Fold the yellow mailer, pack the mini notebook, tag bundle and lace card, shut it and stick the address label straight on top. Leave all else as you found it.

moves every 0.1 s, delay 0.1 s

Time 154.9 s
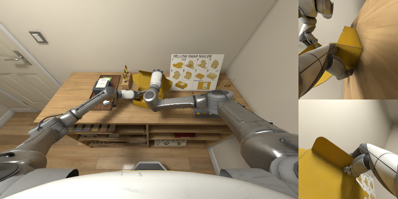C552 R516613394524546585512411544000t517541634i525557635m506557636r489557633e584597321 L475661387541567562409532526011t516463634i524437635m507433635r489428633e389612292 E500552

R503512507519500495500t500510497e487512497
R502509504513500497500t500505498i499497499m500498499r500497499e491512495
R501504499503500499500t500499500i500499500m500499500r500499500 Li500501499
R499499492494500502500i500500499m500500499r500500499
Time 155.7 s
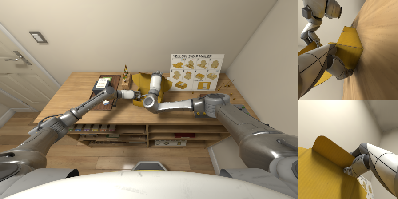C552 R515612390524541588511409540003t517539635i525559635m507558636r489559632e584600319 L475661387541567562409532526011t516463634i524437634m507434635r489428633e389612292 E500552

R493477473482500505500t499492499i499510500m500510500r500509499e495519488
R496480472483499504500t498490499i500511500m500512499r500509499e493523486 Li499501500
R503485476483497503500t499494500r500508499e498519486 Lm499501500
R509492483485493501500t500499501m500504500e511511488
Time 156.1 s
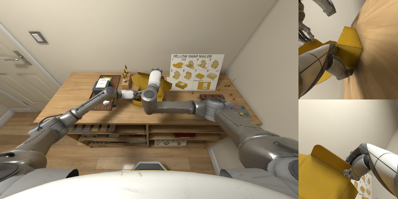C552 R512605379520565573517424563021t515531634i525568635m507568636r489568632e584605315 L475661387541567562409532526011t516463634i524437634m507434635r489428633e389612292 E500552

R514498489487489500500i500501500 Li500501500
R518502492487487499500t500501500 Lm500501499
R521503493487486499500
R521505494487486499500i499499500
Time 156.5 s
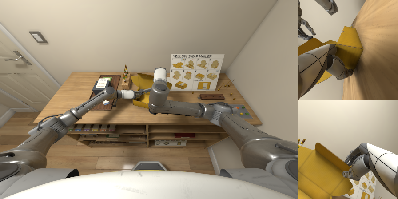C552 R517603373510580559507440580026t515530635i525572635m507572636r489572631e592607311 L475661387541567562409532525012t516463634i523437634m506433635r489428633e389612292 E500552

R521506494487486499500
R521504494487486500500e540479489 Lm501501500
R521504494487486500500i500498500e540476488 Li501501500
R520504494487486499500
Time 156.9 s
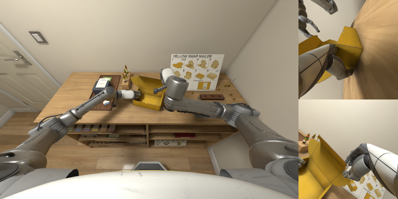C552 R526606369499591542486458590026t515530634i525573636m507572636r489572631e613599304 L475661387541567562409532526012t516463634i523437634m507433635r489428633e389612292 E500552

R520505494486486499500
R520505494486486499500 Li500501499
R519504494487486500500
R514503496490489500500i500501500
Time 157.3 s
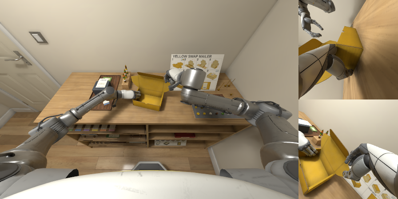C552 R533608366495597525468475591025t515530634i525571635m507572636r489572631e623591300 L475661387541567562409532526011t516463634i524438634m507433635r489428633e389612292 E500552

R507501499
R502500500 Li499500500
Lm499501500
hold
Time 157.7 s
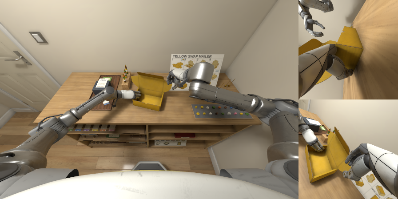C552 R536609365493598516460483590026t515530634i525572636m507572636r489572631e629585297 L475661387541567562409532526011t516463634i524437634m507434635r489428633e389612292 E500552

hold
Lm500501499
R499500501
hold
hold
